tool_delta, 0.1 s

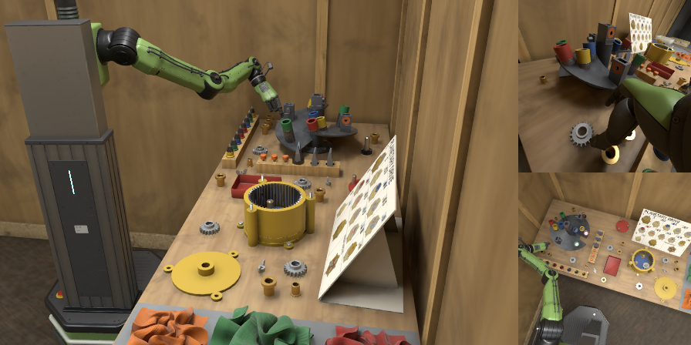R 66 694 2023, 36 93 11, 30 0 -95, 47, tips 15 5 124, 15 89 125, 6 44 74, -10 40 66. Base. Camera 782, -1 44 90, 100 2 0

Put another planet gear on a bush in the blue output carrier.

R501500502500500499499t500501500i500500500m500500500r500500500 B500500500
